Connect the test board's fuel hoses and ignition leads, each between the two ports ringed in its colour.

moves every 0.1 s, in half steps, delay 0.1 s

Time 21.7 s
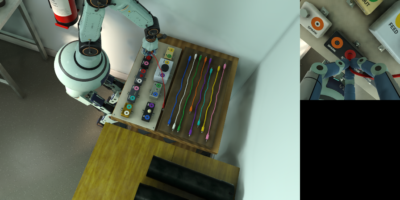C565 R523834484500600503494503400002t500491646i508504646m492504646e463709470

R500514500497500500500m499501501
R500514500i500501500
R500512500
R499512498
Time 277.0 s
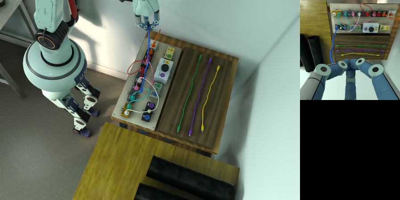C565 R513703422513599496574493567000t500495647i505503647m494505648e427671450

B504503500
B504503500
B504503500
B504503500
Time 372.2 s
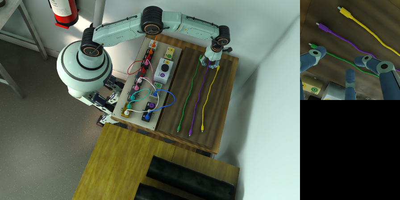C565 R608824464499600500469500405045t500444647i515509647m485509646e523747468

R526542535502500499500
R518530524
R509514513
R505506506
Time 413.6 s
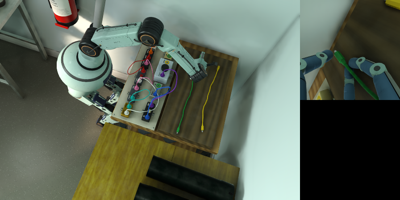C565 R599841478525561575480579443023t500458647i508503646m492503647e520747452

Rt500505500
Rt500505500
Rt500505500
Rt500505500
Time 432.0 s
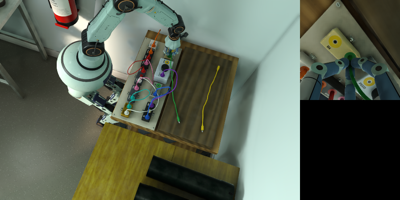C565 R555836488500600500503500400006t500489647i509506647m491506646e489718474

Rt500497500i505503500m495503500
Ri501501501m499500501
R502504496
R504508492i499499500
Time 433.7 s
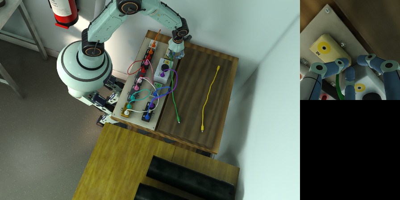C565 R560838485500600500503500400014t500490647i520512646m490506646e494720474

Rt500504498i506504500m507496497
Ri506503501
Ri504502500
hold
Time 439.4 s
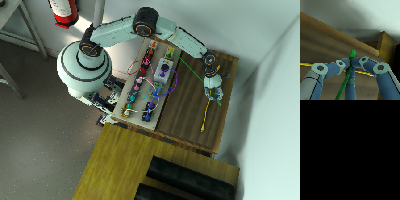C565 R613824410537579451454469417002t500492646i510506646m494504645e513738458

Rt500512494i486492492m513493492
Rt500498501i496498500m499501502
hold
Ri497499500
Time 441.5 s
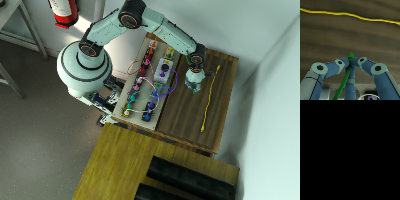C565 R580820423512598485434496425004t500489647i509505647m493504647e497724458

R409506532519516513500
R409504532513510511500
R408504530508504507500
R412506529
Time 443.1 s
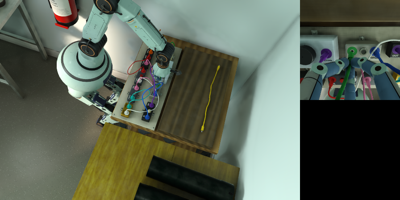C565 R537827438500600500425500434004t500489647i509505647m493504647e474712465

R496510498
R496512498
R496512501
R496510501
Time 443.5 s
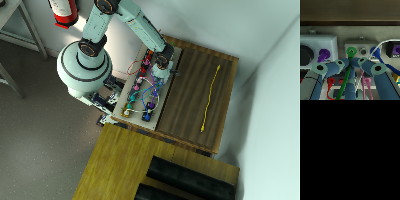C565 R537829437500600500425500434004t500489647i509505647m493504647e474712465

R497510502
R502510503
R505512504
R506514501
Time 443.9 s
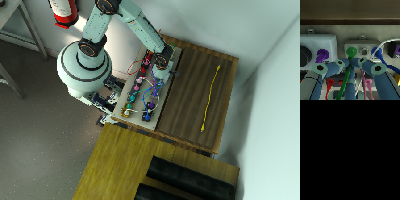C565 R536831438500600500425500434003t500489647i509505647m493504647e475712465

R502516499
R499512496i498499500
R498510491
R499510488t500503499m502499499
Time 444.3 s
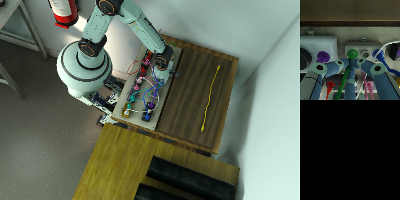C565 R537832438500600500425500434003t500489647i506504646m492505647e476713464

R498510491t500504497i500501502m503498498
R498512494t500506497i502501503m504498498
Rt500507496i503502504m505497497
Rt500509496i504503505m506497497
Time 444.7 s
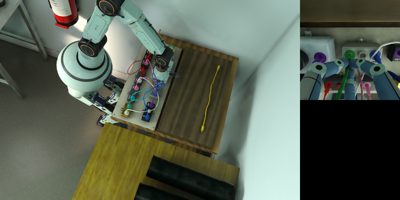C565 R537832436500600500425500434002t500488647i506503645m492504647e477713464

R500510500t500509496i504502503m507497497
hold
hold
R500512500
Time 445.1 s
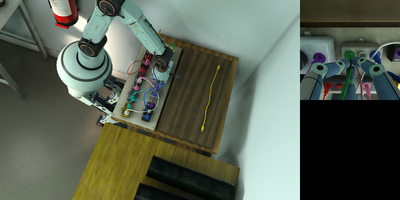C565 R537833436500600500425500434004t500492646i510506650m493507646e477713464

R498516501
R498520501t500497502i496498496m500495500
R498522501t500493504m500491500
R500524503t500489506i495496495m500485499
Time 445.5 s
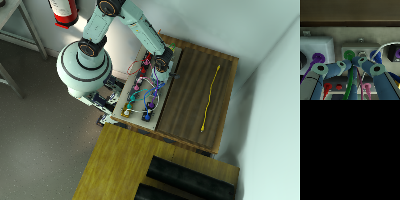C565 R536834436500600500425500434004t500494644i510506650m493509647e478713463

R500522503t500489505i491495493m501484497
R498526501t500493503i489495492m502486496
R498522501t500503499i489496494m502492497
R502520503
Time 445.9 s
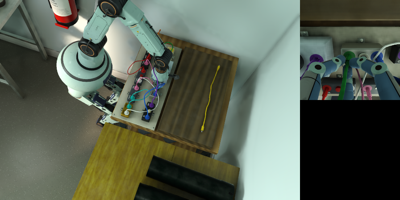C565 R536836436500600500425500434008t500481651i508502645m492498646e479714463

hold
R502518503t500515493i499504504m502511502
R502516503t500521488i495505503m503517503
R504502502t500526484i492504502m504520503
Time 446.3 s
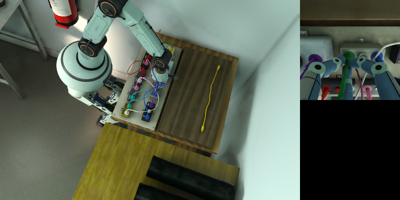C565 R536836436500600500425501434007t500483650i508503645m492500645e479714463

R503482498t500524483i492497499m505511500
R499482496t500522486i491489495m503498499
Rt500516491m499489499
hold
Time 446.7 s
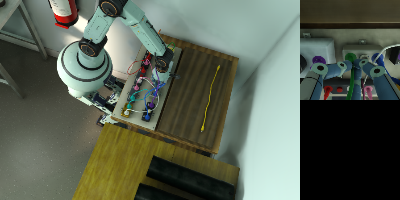C565 R537835436500600500425500434008t500496643i508511651m495518648e479714463

Rt500493504m498488498
Rt500489506m498482495
Rt500486506m500479492
Rt500490504i493494496m502480491
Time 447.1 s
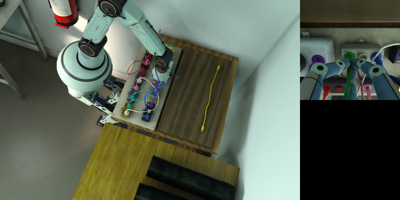C565 R537835436500600500425500434004t500488647i506505649m491505648e478713463

Rt500499500i493495496m506488492
Rt500507497i493494496m510501497
Rt500509496m507512503
Rt500507497m503513505
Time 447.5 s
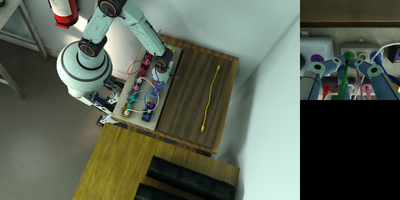C565 R537835436500600500425500434008t500483650i504503648m491490641e478713463

Rm502513504
Rt500505498m501512504
hold
Rt500493498i507504500m495515503
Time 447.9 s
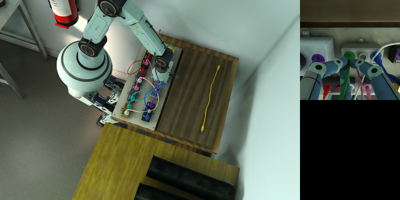C565 R537834436500600500425500434005t500486648i505505649m492493643e478713463

Rt500485498i510506500m493515503
Rt500479501i511504500m492519503
Rt500474501i508503500
Rt500473499i503500499m498502500
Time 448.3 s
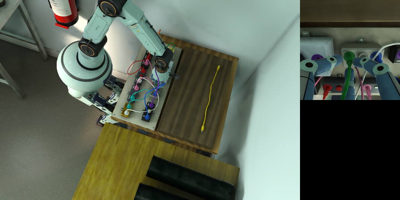C565 R537835436500600500425500434024t500472647i513510648m486508646e478713463

Rt500480498i500499499m500497500
Rm501496500
Ri499499499
Rt500499500
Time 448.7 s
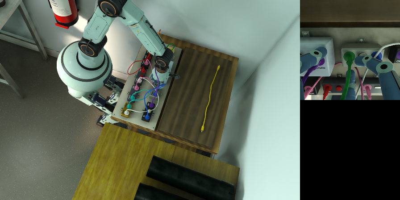C565 R537835436500600500425500434045t500445647i515510648m484510647e478713463

hold
hold
R503478483500490500500
R510456466500480500500
R534448458500464500500
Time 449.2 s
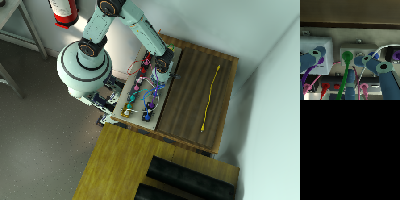C565 R537831434500600500429500430045t500444646i514509647m485509647e478713463

R559452459500450500500
R585458460500450500500
R597464463500458500500
R604468469499468498500
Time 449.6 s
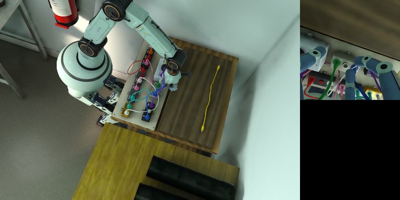C565 R552821425499600501456501410045t500444646i514509647m485509647e483716460

R605472478499480498500
R608478498499490498500
R607484518
R601494543499500496500
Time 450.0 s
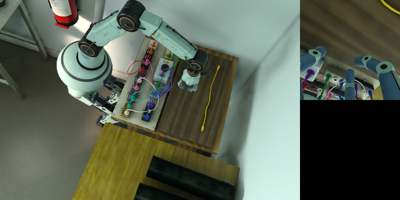C565 R575816422499600500468500405045t500444646i514509647m485509647e497725455

R594506560498500494500
R588518569
R586530571499502496500
R582540569499502496500
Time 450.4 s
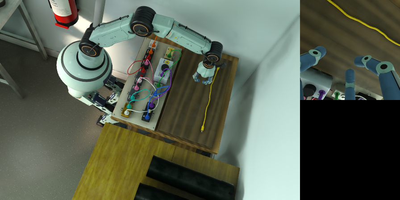C565 R595818435501600499468500405045t500444646i514509647m485509647e511735457

R581544567498500494500
R581546567498500494500
R580546565499502496500
R571542560499502496500
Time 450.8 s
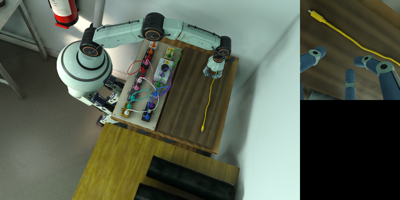C565 R613827450504600498468499405045t500444646i514509647m485509647e523749462

R560534548499500496500
R543522535
R529516523500500497500
R517510513
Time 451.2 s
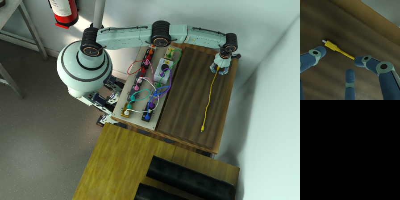C565 R625834460506600497467499406045t500444646i514509647m485509647e534768467

R508504507
hold
hold
hold
R500508503500506500500
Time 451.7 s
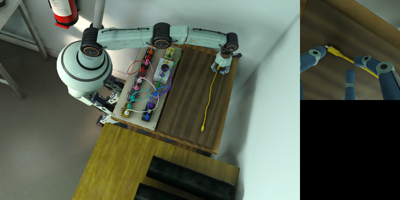C565 R626835461507600497467500406045t500444646i514509647m485509647e535772468

R496514505500514500500
R496516505501512502500
R498516504501506502500
R500518500500502500500
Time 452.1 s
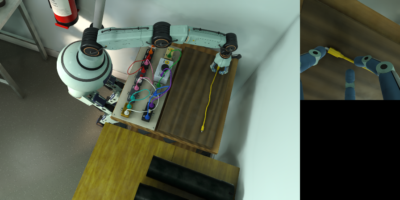C565 R626837462506600497461500408045t500444646i514509647m485509647e535771469

R500518500
R500514500
R502512503
R502510503
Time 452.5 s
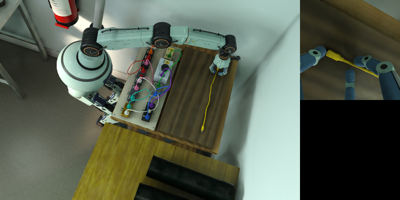C565 R626841462506600497460500408045t500444646i514509647m485509647e535772469

R501508502
hold
R500502500t500500501
hold
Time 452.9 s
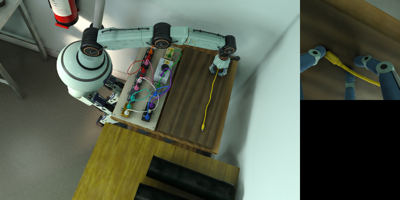C565 R626842463506600497460500408045t500443647i514509647m485509647e536773469

Rm501499500
Ri497498500m503498500
Rt500501500
Rt500502500i497498500m503498500
Rt500502499i497498500m503498500
Rt500502499i497498500m503498500
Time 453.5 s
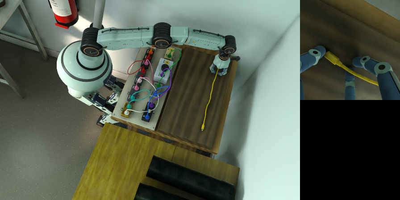C565 R626842463506600497460500408041t500443647i512507647m488507647e536773469

Rt500502499m503498500
Rm503499500
Rt500500501m503499500
Rm503499500
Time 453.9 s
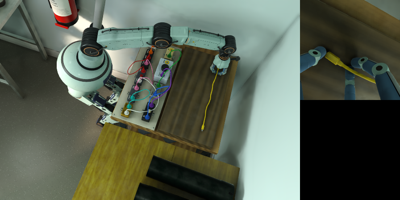C565 R626842463506600497460500408035t500444646i509505647m491505647e536773469

Rt500501502
Rm501500500
Rm499501500
Rt500501500m498501500
R499502498506500498500t500501499i498499499m502498499
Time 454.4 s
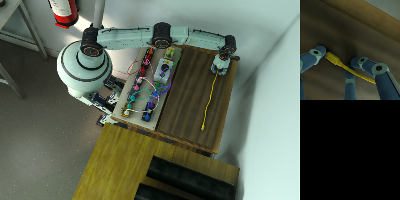C565 R626842463506600497460500408034t500443648i509505647m493505647e536773469

R495500494542498486500t500506499i494496497m507496497
R493496488580496471500t500506499i493496496m508495496
R493494480597496463500t500506499i492496496m508496496
R497494480593498464500t500506500i490496496m509496496
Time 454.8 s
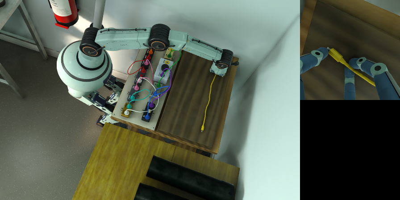C565 R625842462519592536464540416026t500449647i507502645m496501645e532765460

R501496484578498470500t500507500i489496495m511495495
R500496490558498477500t500504500i502503501m496505501
R500498493532500486500t500505500i502504501m496506501
Rt500505500
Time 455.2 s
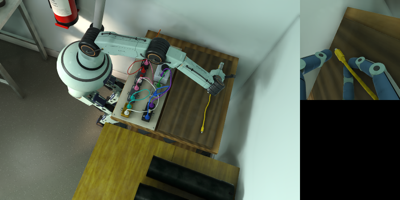C565 R625840461532558575476581447023t500455646i508502646m494501646e530771444

R500500500503500498500
Rt500505500
Rt500505500
Rt500505500
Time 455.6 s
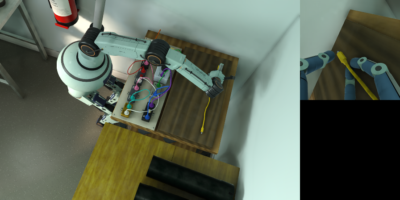C565 R625840461533556576478583449022t500462647i508505647m492505647e530772443

Rt500505500
Rt500505500
R498498501t500505500
Rt500505500
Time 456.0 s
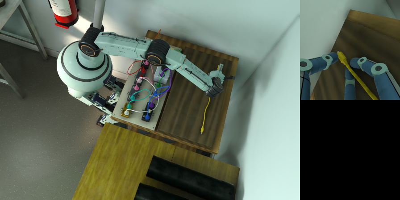C565 R625840461533556576478583449018t500468647i508505647m492505647e530772443

Rt500505500
Rt500505500
Rt500505500
R500498500t500505500
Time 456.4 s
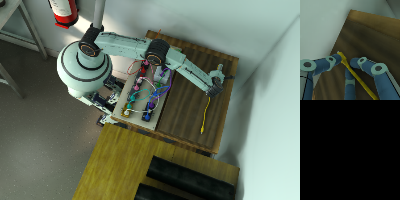C565 R625840461533556576478583449014t500475646i508505647m492505647e530772443

R500494500t500505500
R500488500t500505500
R500476500t500505500
R500470500t500505500
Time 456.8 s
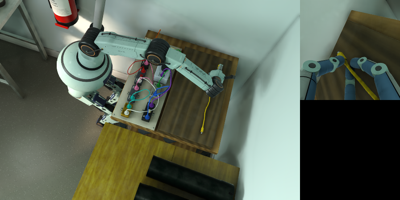C565 R625838461533556576477583449010t500481647i508505647m492505647e529771443

R500478500t500505500
Rt500505500
Rt500505500
Rt500503499i496498498m504497498
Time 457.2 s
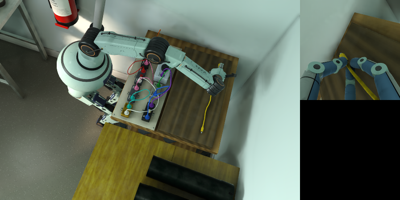C565 R625834461533556576478583449006t500486647i508505647m492506647e529769443

Rt500506497i491495496m508494496
Rt500504499i499500500m501498500
Rt500505500m500498501
Rt500504500
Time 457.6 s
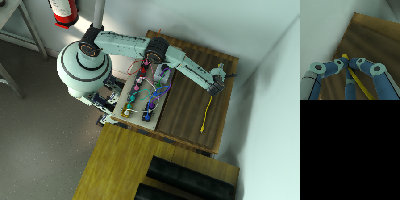C565 R625834461533556576478583449003t500488647i507504646m493506647e529769443

Rt500506499m501496499
Rt500507497m501497499
Rt500508496
Rt500506496m501495498
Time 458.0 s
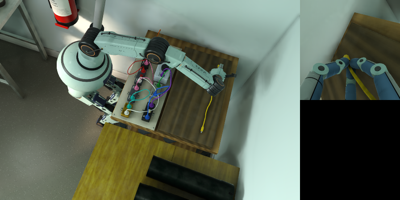C565 R625834461533556576478583449003t500490648i507505647m493507648e529769443

Rt500503497m500493498
Rt500502497m501493498
Rm501493497
Rt500504497m502492497
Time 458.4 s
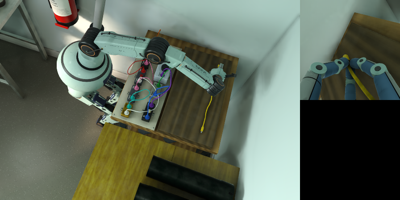C565 R625834461533556576478583449004t500488647i507504647m493505647e529769443

hold
hold
R483478510484494499500t500504500m500499500
R463452524469488498500t500506500m500499501
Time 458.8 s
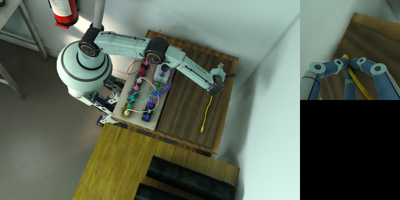C565 R625834461533557576478582448004t500488646i507504647m493504646e529769443

R442428540456482498500t500508500m501499501
R431424545449476498500t500509498
R422428550443472500500t500509497m501497499
R417442556444470504500t500507495m501493497
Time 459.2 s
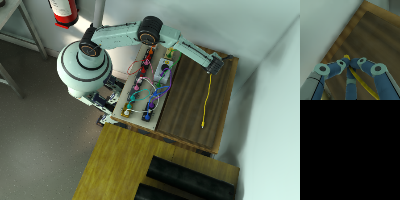C565 R612820468525578557490561421003t500491648i508505647m493508648e519746453

R412458562445466506500t500506493m501490495
R408474565447464509500t500503492m501487494
R405490567449466512500t500503491m501485493
R402502569453468514500t500505493m501484495
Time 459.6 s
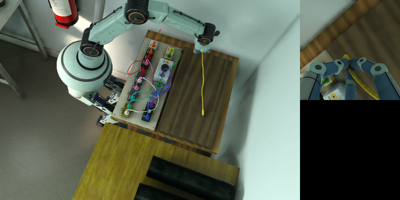C565 R592813481511596526511525404003t500488645i508504647m493504645e504727467

R398514567461472514500
R396526561469478512500
R413536547484488509500
R430546534
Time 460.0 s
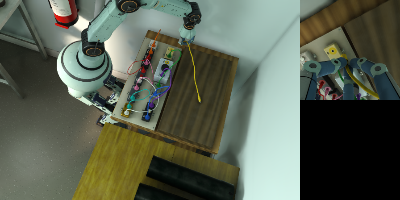C565 R570817493501600501528501404005t500484644i507504647m493500644e492719475

R457548519
R477546509
R492536503
R498528501500500500500
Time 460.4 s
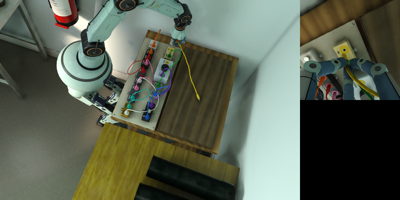C565 R561826497500600500529501404005t500484644i507504647m493500644e490718476

R500518500
R500508500
hold
hold
